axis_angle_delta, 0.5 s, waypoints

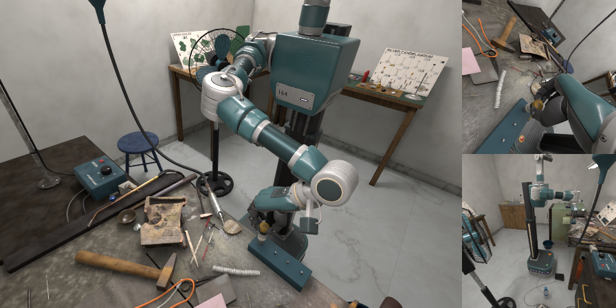R 427 174 899, -2 -2 -100, 25 -97 1, 17, tips 18 33 123, 21 63 125, 4 66 125, -13 61 122, -28 63 109. Base. Camera 765 334 1371, -62 -53 -58, -68 74 5

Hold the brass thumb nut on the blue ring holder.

position: -0.2 -0.4 -0.2; rotation: 0.00 0.00 -1.00 64.9; gripper: 0.2; thumb: -0.1 1.3 -0.4; index: -0.1 -0.7 -0.2; middle: 0.1 -0.4 -0.1; ring: 0.0 0.0 0.0; little: 0.0 0.1 0.0
base: 0.0 0.0 0.0
